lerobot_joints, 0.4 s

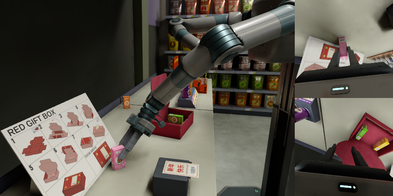R joints 89 22 -120 133 -127 98 125, 488 -156 207, 44 -30 -85, 18 95 -25, 64. L joints 77 30 -124 75 34 -56 -63, 782 362 58, 57 38 -73, -55 84 0, 30. Torso joints 883. Base. Camera 663 1137 499, 1 -96 -27, -100 -1 -1
{"right_j1.pos": 89.4, "right_j2.pos": 21.7, "right_j3.pos": -119.5, "right_j4.pos": 133.4, "right_j5.pos": -127.2, "right_j6.pos": 97.7, "right_j7.pos": 124.6, "right_grip.pos": 50, "left_j1.pos": 77.0, "left_j2.pos": 30.1, "left_j3.pos": -123.7, "left_j4.pos": 74.7, "left_j5.pos": 33.8, "left_j6.pos": -56.2, "left_j7.pos": -63.1, "left_grip.pos": 23, "t1.pos": 883.3, "forward.pos": 0.0, "left.pos": 0.0, "turn_left.pos": 0.0}

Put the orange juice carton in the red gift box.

{"right_j1.pos": 104.7, "right_j2.pos": 40.8, "right_j3.pos": -117.5, "right_j4.pos": 130.0, "right_j5.pos": -114.0, "right_j6.pos": 80.7, "right_j7.pos": 80.9, "right_grip.pos": 50, "left_j1.pos": 81.7, "left_j2.pos": 32.6, "left_j3.pos": -123.6, "left_j4.pos": 80.7, "left_j5.pos": 36.2, "left_j6.pos": -59.3, "left_j7.pos": -64.8, "left_grip.pos": 18, "t1.pos": 882.5, "forward.pos": 0.0, "left.pos": 0.0, "turn_left.pos": 0.0}
